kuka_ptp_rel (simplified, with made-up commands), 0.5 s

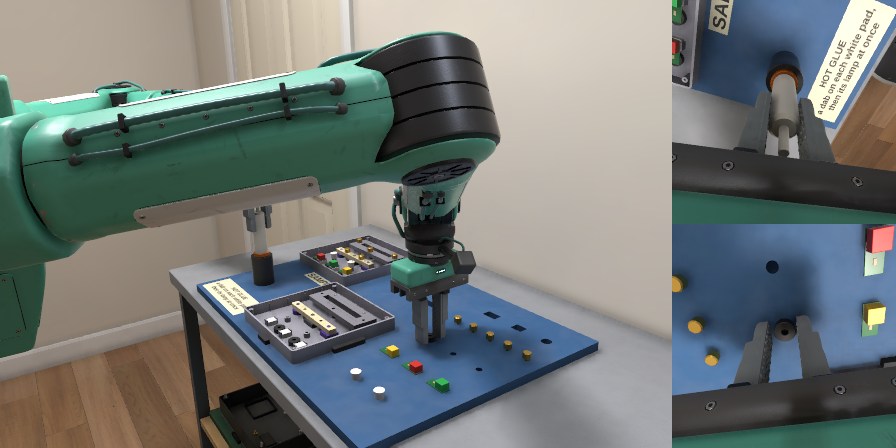R joints 101 28 -121 88 -79 64 -37, 640 -161 27, 0 0 -100, -100 -3 0, 23. L joints 93 50 -92 116 91 -89 -14, 518 210 136, 1 -1 -100, -98 -17 0, 23. Torso joints 577. Base. Camera 156 -785 438, 45 85 -28, 87 -48 -5

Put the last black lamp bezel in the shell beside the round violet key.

R: PTP_REL {A1 1.39, A2 0.36, A3 0.72, A4 0.82, A5 0.75, A6 1.40, A7 0.19}
R: GRIP(0.0)
L: GRIP(0.1)
